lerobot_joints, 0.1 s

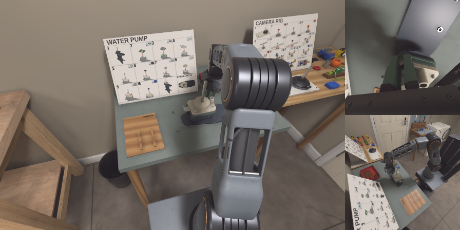R joints 19 25 91 1 66 -140, 514 -153 96, -2 3 -100, -86 -51 0, 9. Torso joints 424. Base. Head -14 49. Camera 16 147 590, 64 -16 -75, -25 -97 0
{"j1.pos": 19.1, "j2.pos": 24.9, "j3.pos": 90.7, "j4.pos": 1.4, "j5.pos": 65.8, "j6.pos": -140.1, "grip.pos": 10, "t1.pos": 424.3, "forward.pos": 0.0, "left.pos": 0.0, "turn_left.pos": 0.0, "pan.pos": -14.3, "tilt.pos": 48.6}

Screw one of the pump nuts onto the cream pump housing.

{"j1.pos": 19.5, "j2.pos": 24.3, "j3.pos": 91.5, "j4.pos": 1.5, "j5.pos": 66.1, "j6.pos": -118.1, "grip.pos": 0, "t1.pos": 424.4, "forward.pos": 0.0, "left.pos": 0.0, "turn_left.pos": 0.0, "pan.pos": -14.3, "tilt.pos": 48.6}
